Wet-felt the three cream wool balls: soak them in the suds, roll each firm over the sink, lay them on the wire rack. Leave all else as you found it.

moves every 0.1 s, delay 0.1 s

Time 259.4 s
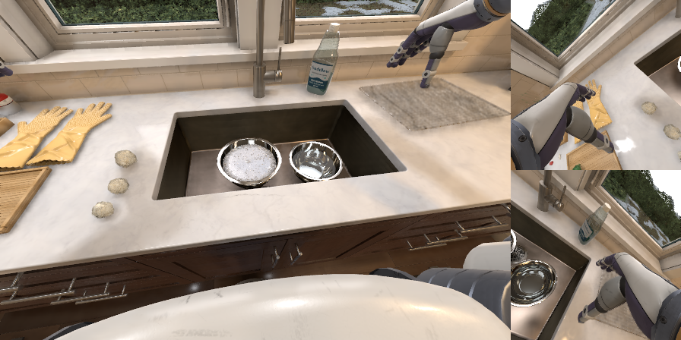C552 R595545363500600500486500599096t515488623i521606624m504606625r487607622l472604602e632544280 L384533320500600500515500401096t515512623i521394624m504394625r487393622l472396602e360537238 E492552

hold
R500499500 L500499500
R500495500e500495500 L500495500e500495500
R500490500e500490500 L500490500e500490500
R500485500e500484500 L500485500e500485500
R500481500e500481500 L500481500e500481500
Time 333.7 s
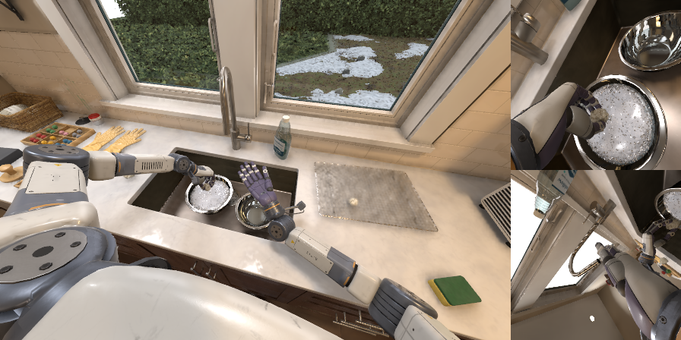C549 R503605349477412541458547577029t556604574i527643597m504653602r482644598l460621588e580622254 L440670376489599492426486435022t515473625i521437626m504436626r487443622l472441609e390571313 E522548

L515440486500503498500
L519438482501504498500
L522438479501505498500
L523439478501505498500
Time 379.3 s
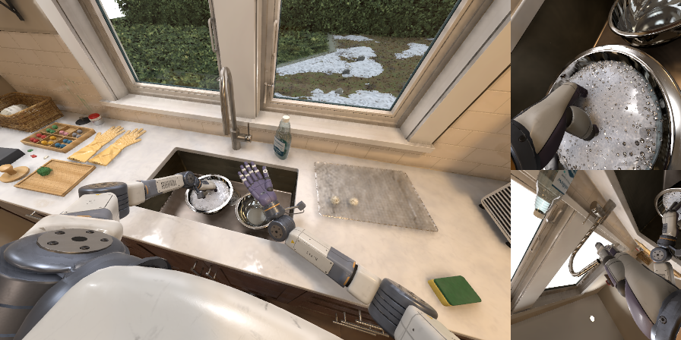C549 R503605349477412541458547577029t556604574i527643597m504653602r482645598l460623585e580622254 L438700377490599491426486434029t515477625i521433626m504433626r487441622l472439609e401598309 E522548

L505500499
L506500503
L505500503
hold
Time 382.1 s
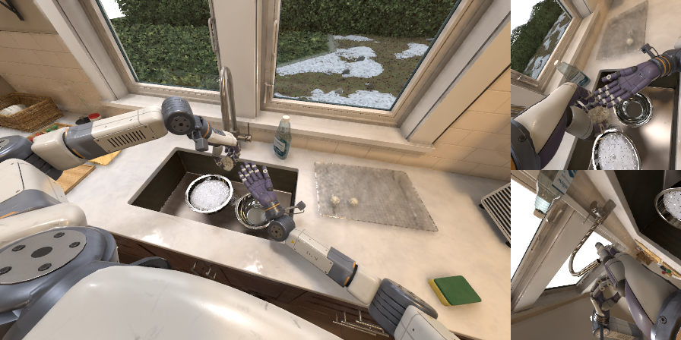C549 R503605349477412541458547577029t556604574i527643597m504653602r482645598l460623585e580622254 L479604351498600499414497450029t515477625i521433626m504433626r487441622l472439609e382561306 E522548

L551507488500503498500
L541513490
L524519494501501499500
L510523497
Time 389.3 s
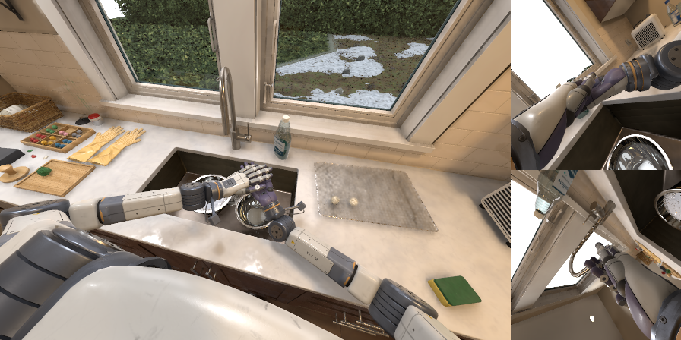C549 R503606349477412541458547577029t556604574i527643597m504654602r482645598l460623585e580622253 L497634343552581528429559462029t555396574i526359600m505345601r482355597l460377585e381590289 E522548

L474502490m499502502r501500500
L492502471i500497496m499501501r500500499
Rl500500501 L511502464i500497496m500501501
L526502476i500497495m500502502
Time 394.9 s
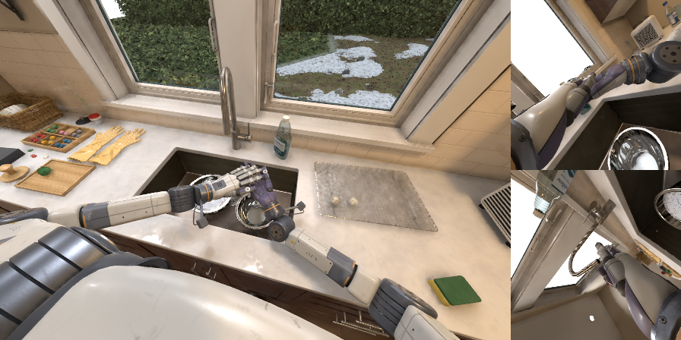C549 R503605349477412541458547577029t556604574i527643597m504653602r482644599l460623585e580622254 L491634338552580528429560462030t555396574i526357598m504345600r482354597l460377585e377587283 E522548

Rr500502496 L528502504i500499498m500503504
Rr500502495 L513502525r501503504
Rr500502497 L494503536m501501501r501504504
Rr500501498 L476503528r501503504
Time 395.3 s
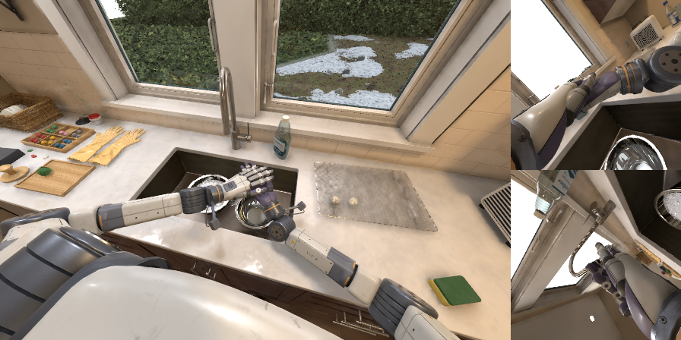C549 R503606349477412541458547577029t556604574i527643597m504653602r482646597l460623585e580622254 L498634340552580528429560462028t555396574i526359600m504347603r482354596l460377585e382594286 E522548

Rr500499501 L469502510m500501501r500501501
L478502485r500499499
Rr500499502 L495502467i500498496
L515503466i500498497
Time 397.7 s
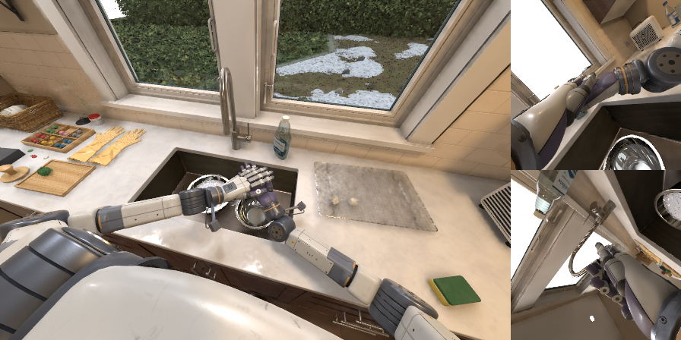C549 R503606349477412541458547577029t556604574i527643597m504653603r483645598l460623585e580622254 L499634339552580528429559462031t555396574i527355595m504346601r482354596l460377585e381594285 E522548

L469502517i500501501m500501500r501502502
Rm500500501 L474503492i500502502r500499499
L489503470
Rm500498502 L510503465m500500499r499499499
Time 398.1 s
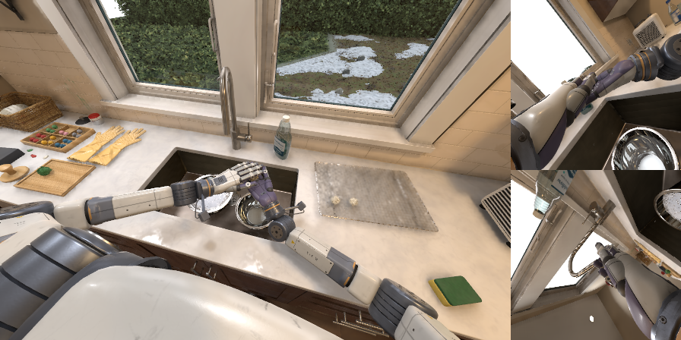C549 R503606349477412542458547577030t556604574i527643597m504655600r482645597l460623585e580622254 L490634343553580528429560462030t555396574i527356596m504345600r483356598l460377585e379587286 E522548

Rm500498502 L526503472
L528503495m500501499
Rm500500499 L520503518m500500498
Rm500501499 L501502533m500499497
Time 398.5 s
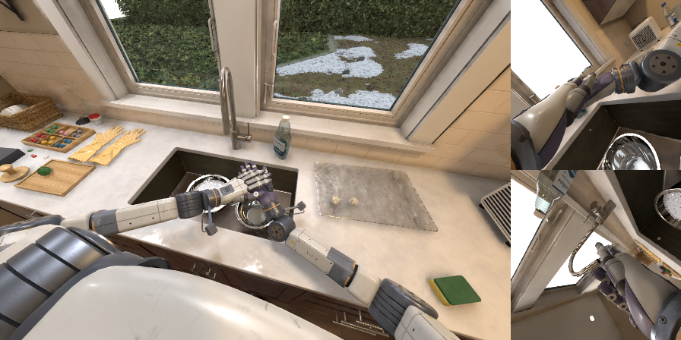C549 R503605349477412541458547578029t556604574i527643597m504653603r482645597l460623585e580622254 L498634336552580529429560462029t555396574i527357597m505347603r482353595l460377585e380594282 E522548

L482503535m499498495r501503503
L471503518m499497494
L471502494m499498495r500500501
Rm500498502 L488501473m500501499r500499499
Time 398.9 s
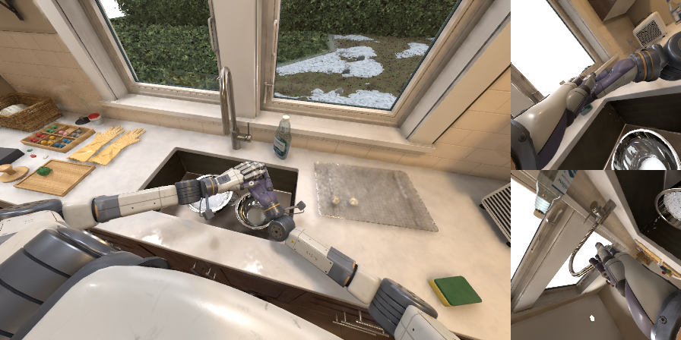C549 R503605349477412541458547577030t556604574i527643597m504655601r482645597l460623585e580622253 L492634345552580528429559462031t555396574i527356596m504343597r482356598l460377585e380588288 E522548

L508501463m500503502
L524501473m500503504r500499498
Rm500501500 L531502491m500502504
L521503515m500501504r502499498
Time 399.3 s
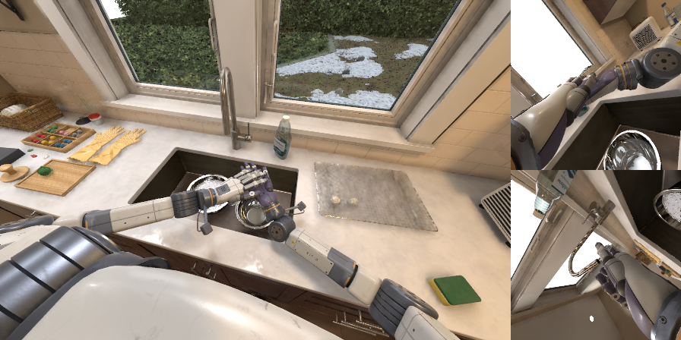C549 R503606349477412542458548577029t556604574i527643597m504653602r482645597l460623585e580622254 L495634335552580529430560462030t555396574i527356597m504345598r480354596l460377585e378592280 E522548

L504503532m500500502
Rm500500499 L484503532m500501502
Rm500499500 L471502521r502500498
L473502496m500502503r500499498
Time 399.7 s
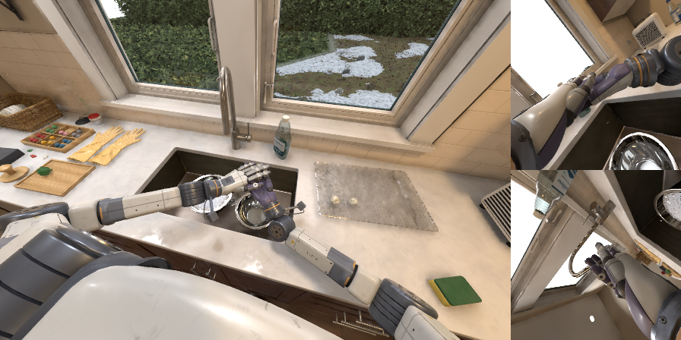C549 R503605349477412542458547577030t556604574i527643597m504654601r482645597l460623585e580622253 L495634345552580528429559462030t555396574i527356597m505345600r483355598l460377585e381591288 E522548

L485502474m500502503r499499498
L505502465r499499498
Rm500499501 L523502469m499504505
Rm500500501 L529502490r501499498
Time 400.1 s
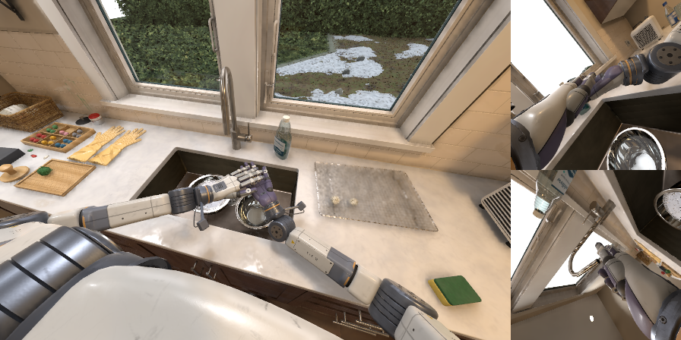C549 R503605349477412541458547577029t556604574i527643597m505653601r482645597l460623585e580622254 L492634337552580528429560462030t555396574i527356597m505346601r481355598l460377585e377589281 E522548

L524503513m499501501r502498498
L505504530m500499499r503499498
L486504535r502499498
L473502521m500499499r501500499
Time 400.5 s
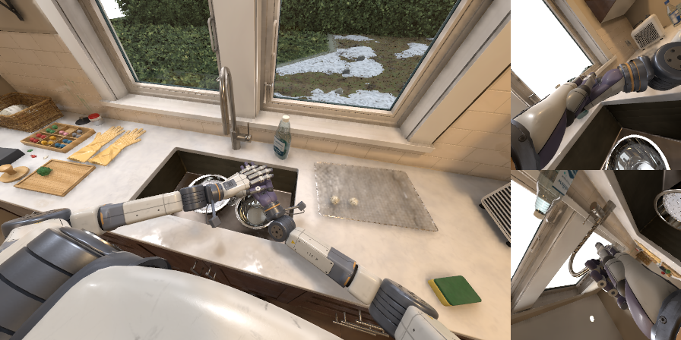C549 R503606349477412541458547577030t556604574i527643597m505654602r482645597l460623585e580622253 L498634342552580528429560462030t555396574i527356597m504346602r483353596l460377585e382594286 E522548

L470502500m500501501r500499497
L484503476m500502502r499499498
L504502463m500503503r499499498
Rm500499501 L521502469m500504504r499499498
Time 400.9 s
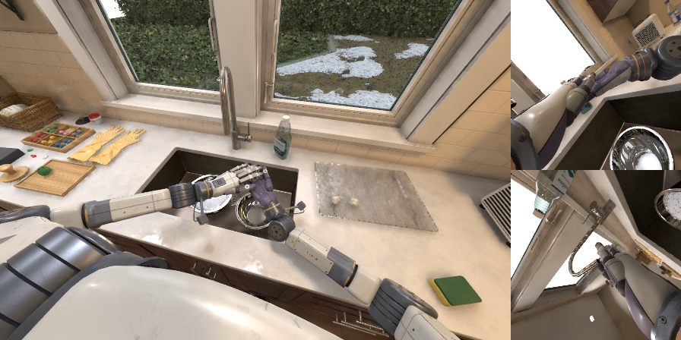C549 R503605349477412541458547577029t556604574i527643597m505654602r482645597l460623585e580622254 L491634338553580528429560462030t555396574i527356597m504345599r482356599l460377585e378589281 E522548

L530502486m500504504
Rm500500499 L524503511m500501501r502499498
L509503530m500499499r503499498
L488503533r503499497
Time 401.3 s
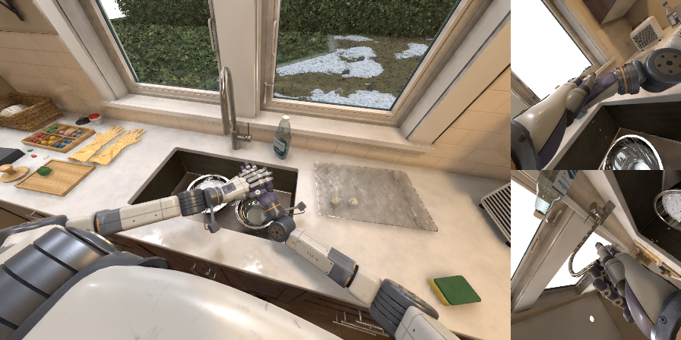C549 R503606349477412542458547577029t556604574i527643597m505653602r482645597l460623585e580622254 L499634338552580529430560462029t555396574i527356597m504348603r481354597l460377585e381596282 E522548

L472502524m500499499r502499497
L472502501m500500501r500499497
Rm499500501 L481502478r499499498
L492502474m500501502
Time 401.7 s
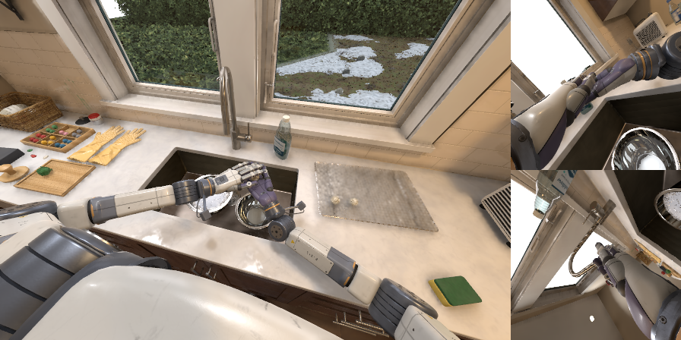C549 R503605349477412541458547577030t556604574i527643597m505654601r482645597l460623585e580622254 L490634344553580528429560462030t555396574i527356596m504345600r483356599l460377585e379588286 E522548

L497501485
Rm500499500 Lm500504505r499498497
Lm500504505r500497496
Lm500505505
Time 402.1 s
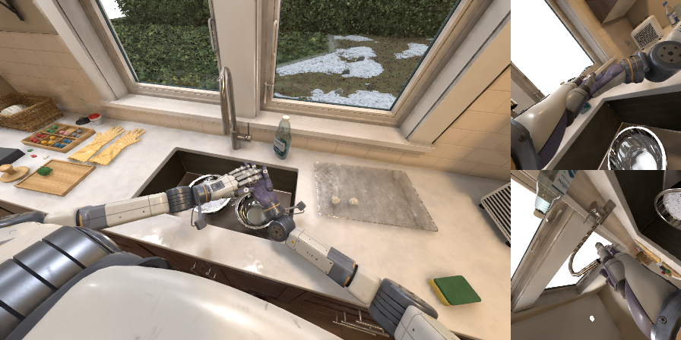C549 R503605349477412541458547577029t556604574i527643597m504653602r482645597l460623585e580622254 L489634339552580528429560462030t555396574i527356597m505345600r482357600l460377585e376588280 E522548

Rr500499502 Lr500497495
L507502494m500504504r500497495
L520502484r500497494
L528502485r500497495
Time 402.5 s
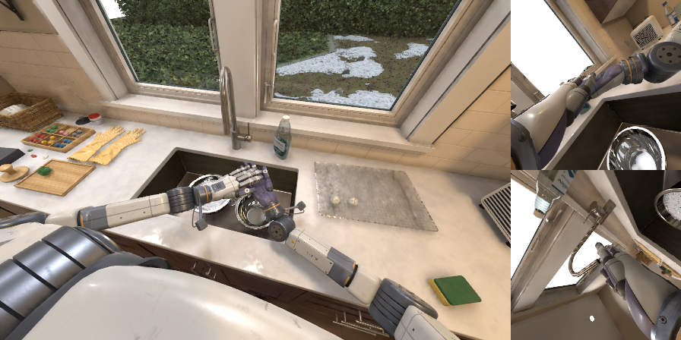C549 R503605349477412541458547577029t556604574i527643597m504653602r482645597l460623585e580622254 L491634338552580528429559462029t555396574i527356597m505347602r482355598l460377585e377588280 E522548

L528502502m499502503r501497494
L516502521m499499499r502498495
Rr500500499 L496503534m500498498r502498495
Rr500501499 L478503530m500498498r502498494
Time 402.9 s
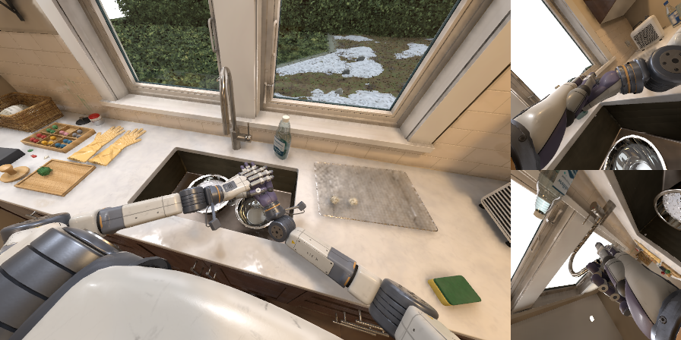C549 R503605349477412541458547577029t556604574i527643597m504653601r482644599l460623585e580622254 L499634340552580528430560462029t555396574i527356597m505347603r482352594l460377585e382596284 E522548

Rm501500501r500501499 L470502511r500499497
L476502488r500502503
L494502468m499502502
L513502465r500504506
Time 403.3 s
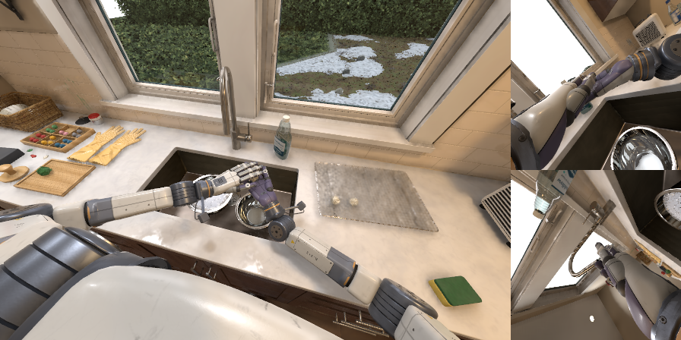C549 R503605349477412541458547577030t556604574i527643597m505654602r482646597l460623585e580622254 L490634342552580528429560462031t555396574i527356596m504344599r482351592l460377585e378587285 E522548

Rr500499500 L527502477r500503503
L528502499m500503504r500502502
L517502522r501503504
L499502533m500501501r501504505
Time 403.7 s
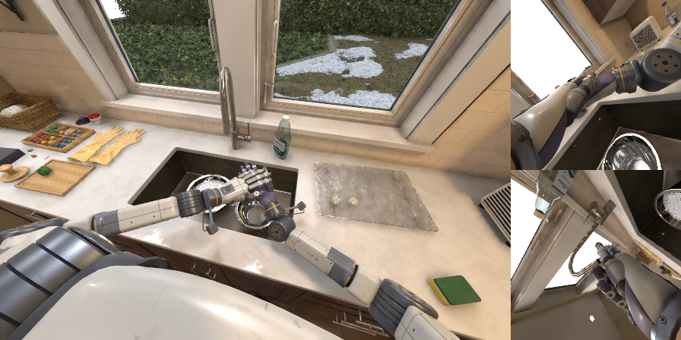C549 R503605349477412541458547577029t556604574i527643597m505653602r482644597l460623585e580622254 L498634337552580528430560462029t555396574i527356597m504347602r481353594l460377585e381596281 E522548

L479502531r502504504
L470502514r501501501
Rm499500500 L474502489m500502502r500499499
L491502470
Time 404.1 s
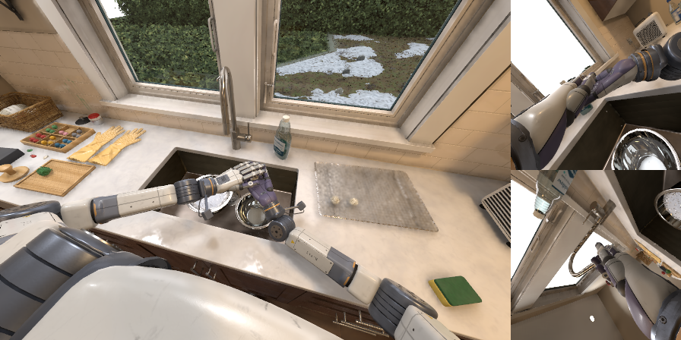C549 R503605349477412541458547577030t556604574i527643597m505654602r482645597l460623585e580622253 L491635345552580528429559462030t555396574i527356596m504346601r483356599l460377585e380589287 E522548

L512501464
Rr500500501 L526501475m501502503
L529501497m501502503
Rr501499501 L519502519
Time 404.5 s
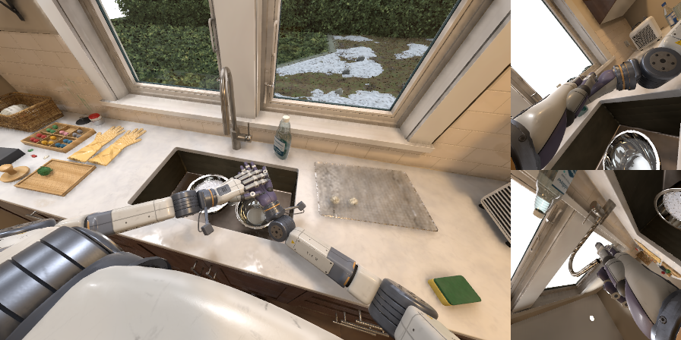C549 R503605349477412541458547577029t556604574i527643597m504654602r482645597l460623585e580622254 L496634335552580528430559461029t555396574i527356597m504347603r481353595l460377585e379594279 E522548

L500502533m500499499
L482502532r502502503
Rm501500500 L470502516m499500500
L474502493r500501500
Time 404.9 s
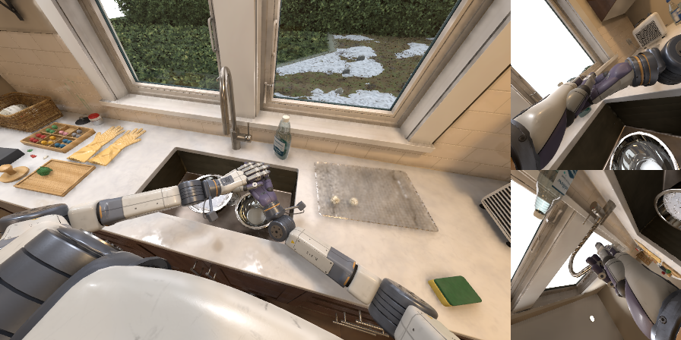C549 R503605349477412541458547577030t556604574i527643597m504654601r483644598l460623585e580622253 L494634345552580528429559462030t555396574i527356597m505345600r483355598l460377585e382592287 E522548

Rr499501500 L490502471m499502502r499500499
Rm500499501 L509502464
L525502472m500503504
L529501494
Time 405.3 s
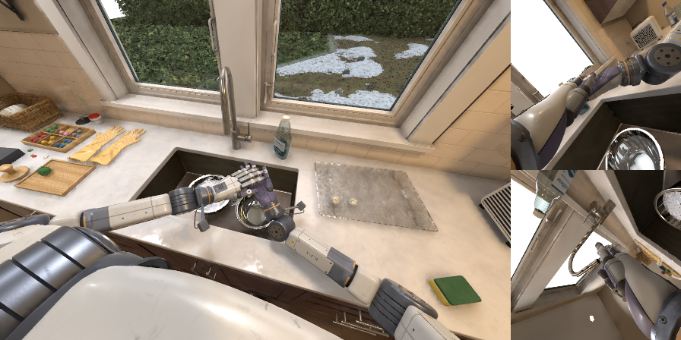C549 R503605349477412541458547577029t556604574i527643597m505653602r482646596l460623585e580622254 L493635336552580528429559462030t555396574i527356597m504345600r482355596l460377585e378590280 E522548

L520501518m500502503
L503502532m500502502r502502503
L482503534r502502503
L473502517r501500501
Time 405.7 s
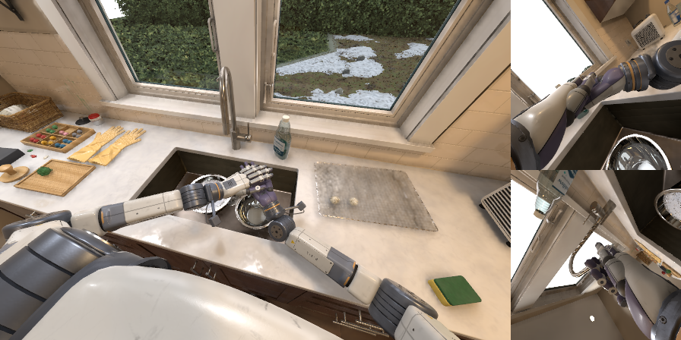C549 R503605349477412541458547577029t556604574i527643597m505653602r482645598l460623585e580622254 L498634343552580528429559462029t555396574i527356597m504347602r482355597l460377585e382595285 E522548

L478502490m500502502
L491502473r499500500
L506502473
Rr501499500 L512498484
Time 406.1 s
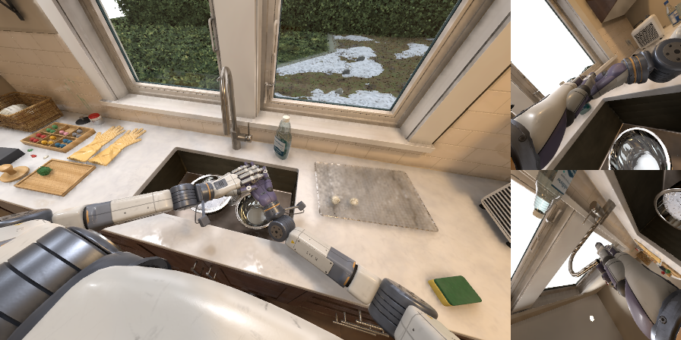C549 R503605349477412541458547577029t556604574i527643597m505653602r481646597l460623585e580622254 L491634340552580528429559462030t555396574i527356597m504346601r483355598l460377585e378589283 E522548

Rr501499500 L509490494
Rr501500499 L505479501498500504500r501500500
Rr501499499 L506469507494500510500m500499500
Rr500499500 L508465512491500515500m500498499e506473542
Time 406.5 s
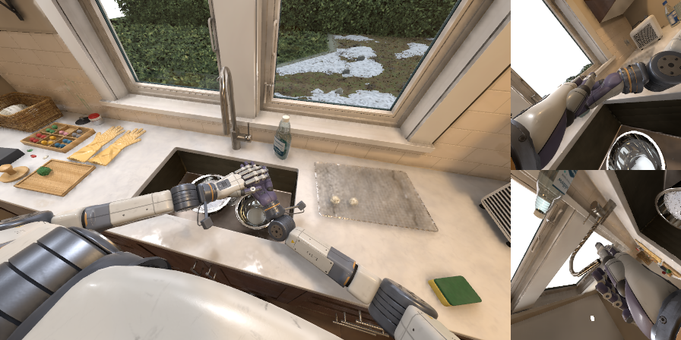C549 R503605349477412541458547577029t556604574i527643597m505653602r483642601l460623585e580622254 L495629337549583527427556460028t555396574i527356597m504348604r482355597l460377585e379590282 E522548

Rr499503496 L509465515490500519500m500499499e516489540
L511466515489500521500m500500499e529509540
L512466515488501522500e542514547
L512467515487501522500m500501500
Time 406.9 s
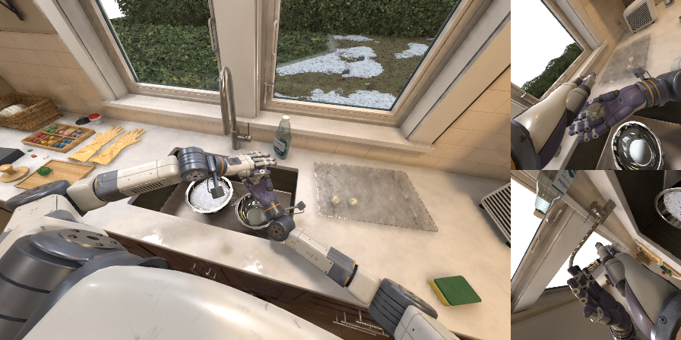C549 R503605349478412541458547577029t556604574i527643597m504653602r483641602l460623585e580622254 L497616343525596514416529454028t555396574i527357597m504349605r483355597l460377585e384586298 E522548

L510470513489501520500m500501500
L507478510492500516500m500496495
L503488505
L501495502
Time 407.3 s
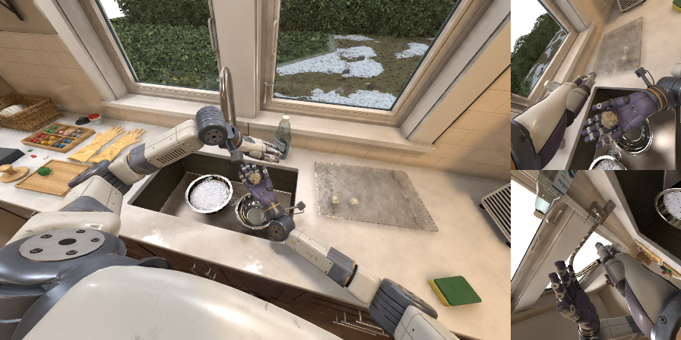C549 R503605349478412541458547577029t556604574i527643597m504653602r483642602l460623585e580622254 L500606347501600500412501453027t555396574i527357597m504351607r483355597l460377585e402588316 E522548

L499499500
L499500500500500500500m500501500
hold
hold
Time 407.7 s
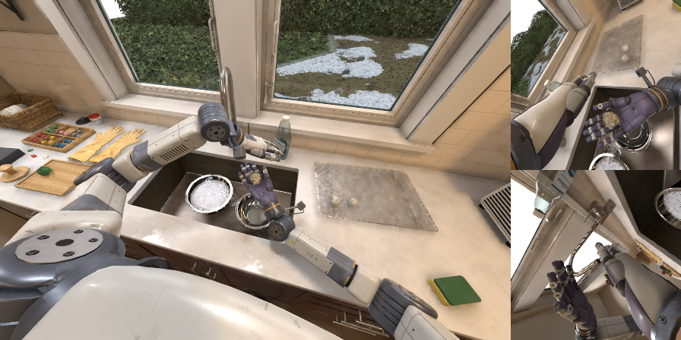C549 R503605349477412541458547577029t556604574i527643597m504653602r483642602l460623585e580622254 L500605347500600500412500453027t555396574i527357597m504351608r483355597l460377585e404587318 E522548

Lt506504502i499503503m500498498
Lt521524515i498511511m500502501r500504504l500501501
Lt519553534i496525522m500518511r502513512l502504505
Lt492579545i495532523m500533515r503523518l506510511
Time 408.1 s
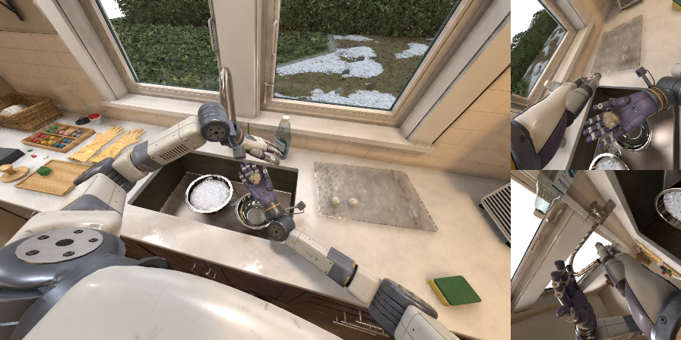C549 R503605349477412541458547577029t556604574i527643597m504653602r483642602l460623585e580622254 L500605347500600500412500453040t575419589i525368609m504358615r483360602l461378587e404587318 E522548

Lt447590536i497524515m500534511r504529518l509513513
Lt447565517i498514507m500519504r503518510l509513511
Lt464536501m500509501r502515506
Lt488514497l503505503
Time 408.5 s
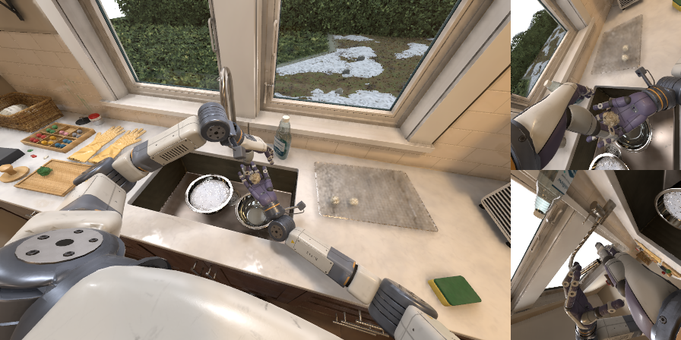C549 R503605349477412541458547577029t556604574i527643597m504653602r483642602l460623585e580622254 L500605347500600500412500453096t527504626i521393624m504391625r487386619l470392600e404587318 E522548

Lt491500500i500502501m500505500r500508502l501504502
L500501500t494489501i500512501m500513500r500514500l501509505
L500503500i500512501r500512500
L500505499t499489500i500511500m500511500r500511500l501514506
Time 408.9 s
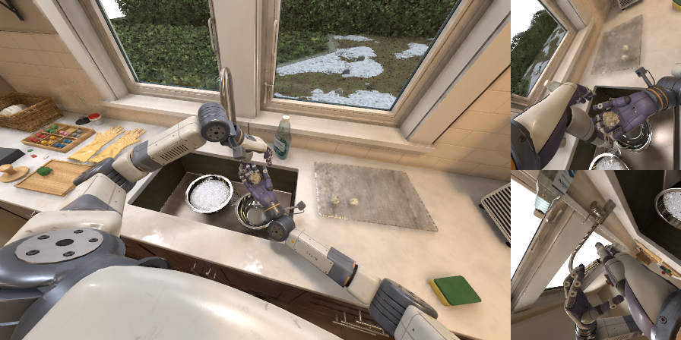C549 R503605349477412541458547577029t556604574i527643597m504653602r483642602l460623585e580622254 L500606347500600500412500453086t516503625i521404626m504401625r488401622l472400605e404587318 E522548

L499507499t499491499i500509499m500512500r500512500l501506503
L499508498t499491500i500510500m500512500r500512500l500511502
L499508499t500490500i500510500m500511500r500511500
L499508499t500496500i500502500m499500500r500505500l500506500
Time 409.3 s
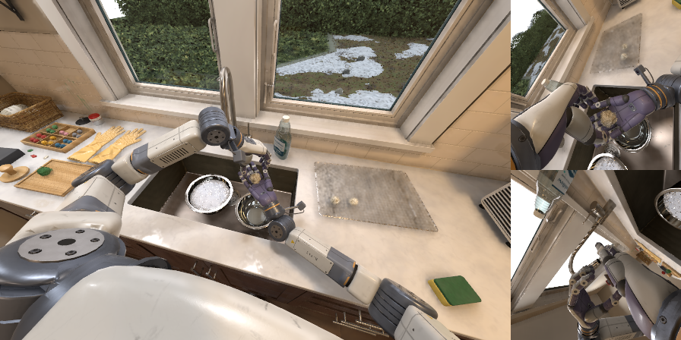C549 R503605349477412541458547577029t556604574i527643597m504653602r483642602l460623585e580622254 L500608346500600500412500453060t515491625i521416625m504416625r488416622l472414609e403588317 E522548

L499508498t500502500i500501500m499501500r500501500l500501500
L500508498t500502500r500501500l500502500
L500507498t500497500i500504500m500503500
L500507499t500496500i500502500m500503500
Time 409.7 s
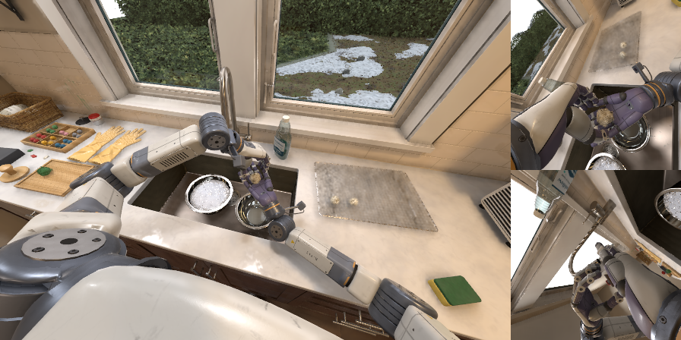C549 R503605349477412541458547577029t556604574i527643597m504653602r483642602l460623585e580622254 L500612346500600500412500453057t515490625i521419626m504418626r488419622l472418609e402589316 E522548

L499506499t500500499i501500500m500501500
L500506500t500496500i500503500m500502500
L500508500t500499500i500501500m500501500r500504500l500503500
L500510500t500494500i500503500m500502500r500506500l500506500
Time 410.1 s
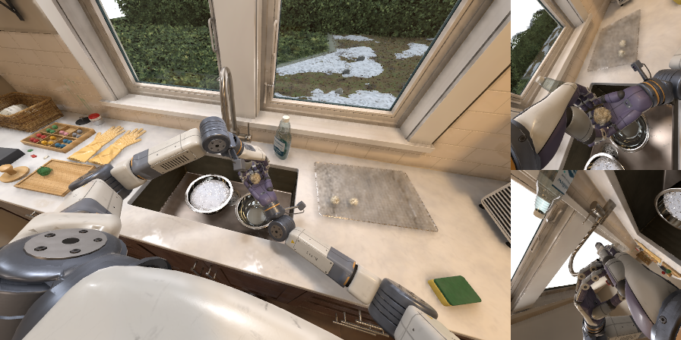C549 R503605349477412541458547577029t556604574i527643597m504653602r483642602l460623585e580622254 L500614346500600500412500453050t515486624i521422626m504420626r488420622l472419609e402590315 E522548

L500511500t500494500i500505500m500507500r500506500
L500507500t500490500m500511500r500505500l500505500
Lt500496500i500506500m500506500r500505500l500505500
L500501500t500496500i500506500m500505500r500504500
